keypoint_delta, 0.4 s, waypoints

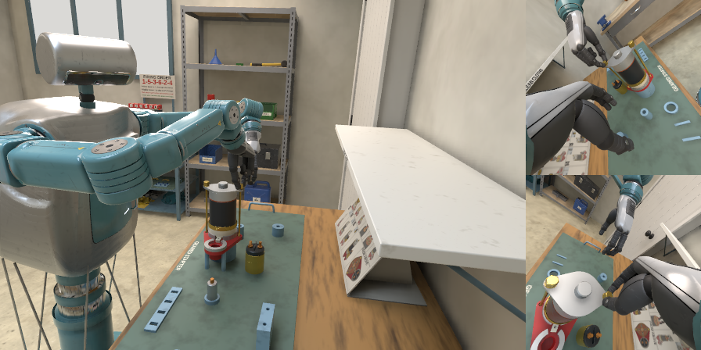R -48 292 857, -1 100 -1, 54 1 84, 2, tips 14 35 124, 16 59 124, 7 44 69. L -32 319 1040, 0 100 0, -19 0 98, 71, tips 16 -4 124, 24 -90 125, 7 -90 125. Base. Camera 1327, 1 30 96, 100 -4 0

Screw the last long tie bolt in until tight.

R500500499494500518505500485t502516495i502485494m500500495 L500500500t500500500i500500500m500499500 B500500500
